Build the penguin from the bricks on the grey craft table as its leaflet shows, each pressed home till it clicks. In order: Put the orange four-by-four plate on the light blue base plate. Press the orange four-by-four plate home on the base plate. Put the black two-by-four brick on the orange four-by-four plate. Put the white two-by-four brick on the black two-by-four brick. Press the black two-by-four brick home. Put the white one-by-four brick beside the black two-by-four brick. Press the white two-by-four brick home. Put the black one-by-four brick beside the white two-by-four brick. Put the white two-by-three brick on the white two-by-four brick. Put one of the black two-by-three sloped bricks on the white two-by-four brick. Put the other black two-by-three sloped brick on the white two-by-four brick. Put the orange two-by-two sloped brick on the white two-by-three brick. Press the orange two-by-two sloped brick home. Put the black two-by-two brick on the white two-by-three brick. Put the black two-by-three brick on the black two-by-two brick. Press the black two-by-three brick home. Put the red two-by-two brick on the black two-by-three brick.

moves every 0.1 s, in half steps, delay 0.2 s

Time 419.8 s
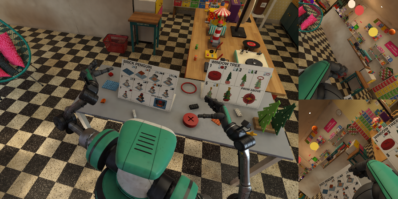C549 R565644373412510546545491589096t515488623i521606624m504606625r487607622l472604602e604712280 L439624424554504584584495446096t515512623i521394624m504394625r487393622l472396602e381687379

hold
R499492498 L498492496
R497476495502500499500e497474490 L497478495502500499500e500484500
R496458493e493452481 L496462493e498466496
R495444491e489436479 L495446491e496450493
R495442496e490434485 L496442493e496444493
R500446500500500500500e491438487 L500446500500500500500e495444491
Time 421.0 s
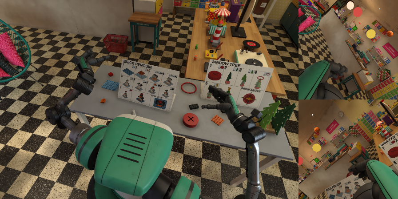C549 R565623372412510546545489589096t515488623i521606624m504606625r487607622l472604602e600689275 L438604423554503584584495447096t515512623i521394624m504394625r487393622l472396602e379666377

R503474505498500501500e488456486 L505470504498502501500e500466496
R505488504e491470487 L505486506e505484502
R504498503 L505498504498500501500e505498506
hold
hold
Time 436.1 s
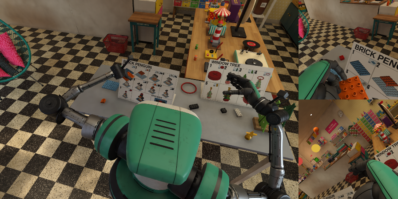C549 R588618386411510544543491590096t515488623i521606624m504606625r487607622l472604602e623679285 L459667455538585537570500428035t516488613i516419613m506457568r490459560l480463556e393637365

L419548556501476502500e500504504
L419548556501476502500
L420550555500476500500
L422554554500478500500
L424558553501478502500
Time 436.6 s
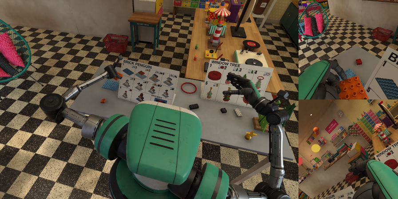C549 R588618386411510544543491590096t515488623i521606624m504606625r487607622l472604602e623679285 L437679470530585544584499445035t516488613i516419613m506457568r490459560l480463556e393638366

L429566550501480502500
L436574545500482500500
L445588538502482499500
L459594530502484499500
L476594519500488500500
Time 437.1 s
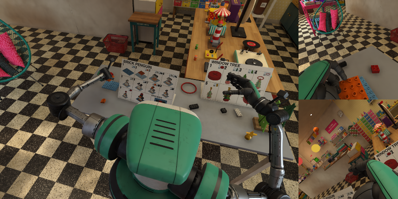C549 R588618386411510544543491590096t515488623i521606624m504606625r487607622l472604602e623679285 L418697483522585549592499460035t516488613i516419613m506457568r490459560l480463556e396643373

L489586510501490502500
L497568504501494502500
L500546500
L502522499
hold
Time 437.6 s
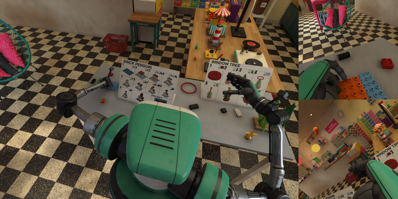C549 R588618386411510544543491590096t515488623i521606624m504606625r487607622l472604602e623679285 L414717486518584551594500467035t516488613i516419613m506457568r490459560l480463556e398649379

hold
hold
L502480499
L504456500
L511430499502502499500
L517414498502504499500
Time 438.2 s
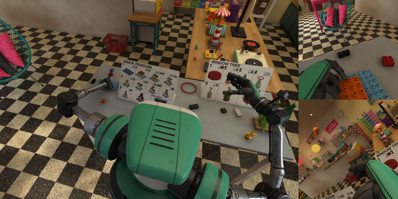C549 R588618386411510544543491590096t515488623i521606624m504606625r487607622l472604602e623679285 L415715486518584551594500467035t516488613i516419613m506457568r490459560l480463556e398648379

L521402498502508499500
L525396496504510498500
L529392496505512497500
L529392496505512497500
L530394498505514497500e495500491
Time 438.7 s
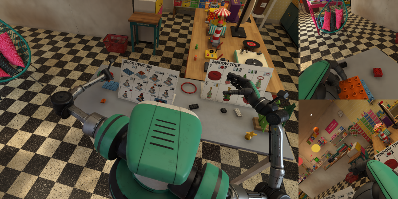C549 R588618386411510544543491590096t515488623i521606624m504606625r487607622l472604602e623679285 L420692485521583551592500462035t516488613i516419613m506457568r490459560l480463556e396643374

L530394498505514497500
L534394496505516497500
L536396495505516497500
L542398494505516497500
L551404494504516495500
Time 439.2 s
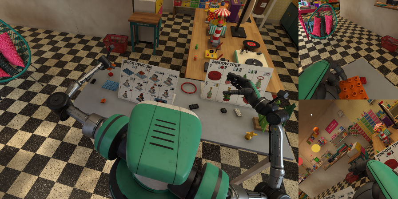C549 R588618386411510544543491590096t515488623i521606624m504606625r487607622l472604602e623679285 L430661483531580552586500449035t516488613i516419613m506457568r490459560l480463556e395643374

L564414493506516495500
L579426491506516495500
L591444489507516496500
L599464487505516497500
L605482486504514495500
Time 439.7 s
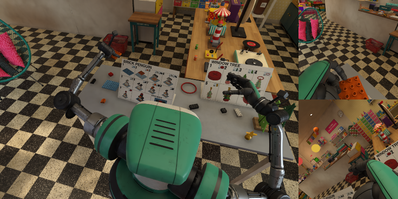C549 R588618386411510544543491590096t515488623i521606624m504606625r487607622l472604602e623679285 L446641481541576550579499438035t516488613i516419613m506457568r490459560l480463556e402650385

L610494485504514495500
L610502485504514495500
L610508485504514495500
L607512485504512495500
L607516485504512495500
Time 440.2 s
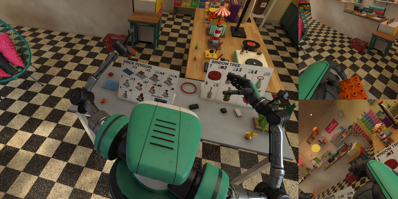C549 R588618386411510544543491590096t515488623i521606624m504606625r487607622l472604602e623679285 L474638478549573548570500428035t516488613i516419613m506457568r490459560l480463556e415657398

L596518486503510496500
L584518488503508496500e542512523
L562516490
L542512494502504499500
L521506496
